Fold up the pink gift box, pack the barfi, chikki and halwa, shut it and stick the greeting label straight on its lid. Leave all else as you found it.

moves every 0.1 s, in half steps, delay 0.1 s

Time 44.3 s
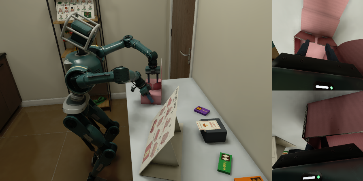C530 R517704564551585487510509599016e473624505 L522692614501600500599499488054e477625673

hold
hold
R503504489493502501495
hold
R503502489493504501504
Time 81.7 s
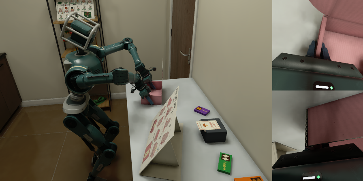C530 R516707563550586492513502599024e472625503 L525707616551586498485506401019e474633683

R487432504504504521505 L503530506500498497508
R480412500511512534500 L500490503494498503500
R475410491517522540505 L496444501490498513510
R483414463520534528500 L487402501494498523500
R496426434518546513506 L466396508501496535504
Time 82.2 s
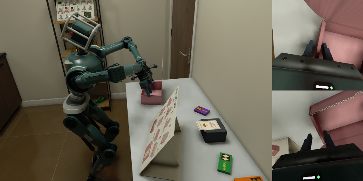C530 R512685560524597496530496595039e465616495 L523696616539592495486500401031e472627686

R509440415520562506500e449488441 L445416527500484537500e477452514
R513448411523572503506e448492445 L429440548497468528504e466462537
R514448412524576504500 L421460568496456521500e455476557
R513448411524576504504 L418474573496452516504e448490566
R514448412520566503500 L418482576497450514500e441494568
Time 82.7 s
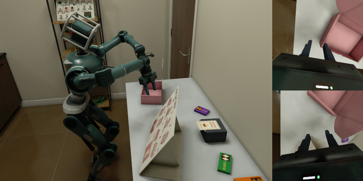C530 R515671538519598502578483560054e454615483 L506681628517598500512498401042e465619693

R514448412517558503507 L415482576497450514503e435498568
R514448412518562504500 L415480576496448516500e428506569
R514448412521570504506 L415480576496448516504e422514566
R516448411524576504500 L415480576497448514500e417522564
R516446411523576503504 L421482571497452514500e418528557
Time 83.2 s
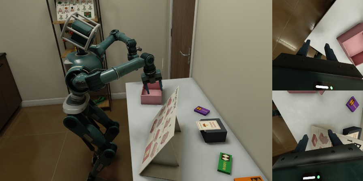C530 R520655512520598510598481490068e442615473 L481675650504600501560498420050e441621715

R514446410520566503500 L449490545499470510500e448520532
R514448412517556503507
R517448410518562504500
R517448410521570504504
R516446411520566503500
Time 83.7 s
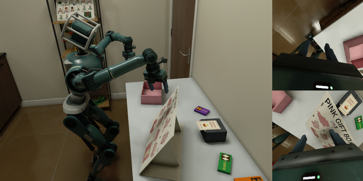C530 R524641490524596515577491437083e440614473 L475674655499600500570501429050e435624719

R514450418516554501500
R510470451507528501500
R504490484501508501500
hold
hold
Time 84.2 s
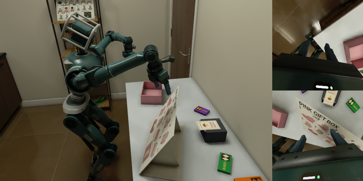C530 R527632476527595516553499415083e443611477 L475674655499600500570501429050e435624719

hold
hold
R500500500 L499500501
hold
R499498499 L499498501
hold
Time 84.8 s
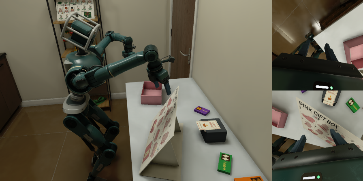C530 R526632476527595516554499416083e443611477 L475674656499600500570501429050e435624719

R500500500 L500500500
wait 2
B500498501
B499495502
B498493504
B498491505
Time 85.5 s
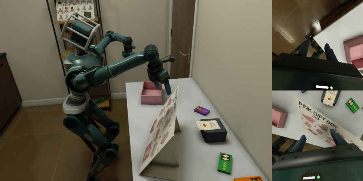C530 R527632475527595516554499416083e444611475 L474674654499600500570501429050e433624717

B498488506
B498486507
B497484509
B497482510
B496480511
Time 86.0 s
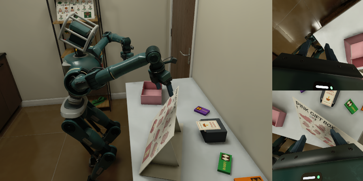C530 R529632472526595517556499417083e445611470 L471674650499600500572501431050e430624712

B496478512
B496476513
B495474514
B495472515
B495471516
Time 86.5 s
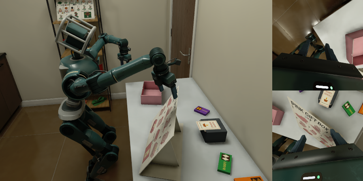C530 R532632465525595518561499421083e449611458 L465674639499600500576501435050e420624699

B495469516
B494468517
B494466518
B494465519
B494464520
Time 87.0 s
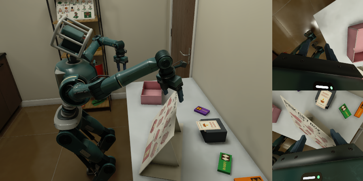C530 R538632456524595520566499425083e455611444 L459674626499600500580501440050e410624682

B494463520
B493462520
B493461521
B493461521
B493461521
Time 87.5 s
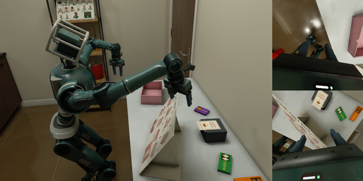C530 R545632447522595521572499430083e464611429 L453674610499600500585501447050e399624662

B493461521
B493460522
B493460522
B494460521
B494460521
